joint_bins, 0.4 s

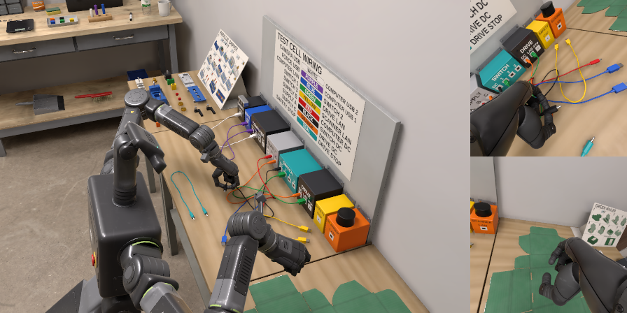R joints 152 77 -106 127 -94 91 -98, 418 -318 242, 13 22 -97, 87 -50 0, 8, tips 18 30 107, 18 64 108, 7 43 74, -10 41 66, -22 39 60. L joints 137 64 -122 128 89 -55 47, 419 191 92, -16 -9 -98, -93 36 12, 0, tips 17 -37 105, 19 -57 107, 7 -45 63, -10 -43 56, -22 -42 51. Torso joints 186. Base. Camera 4 -1016 1183, 28 75 -59, 94 -35 0

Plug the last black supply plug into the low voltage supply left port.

128 128 128 128 128 128 128 22 128 128 128 128 128 128 128 128 128 128 128 128 128 128 128 133 129 129 113 123 105 172 0 128 128 128 128 128 128 128 128 128 128 128 128 128 128 128 128 128 128 128
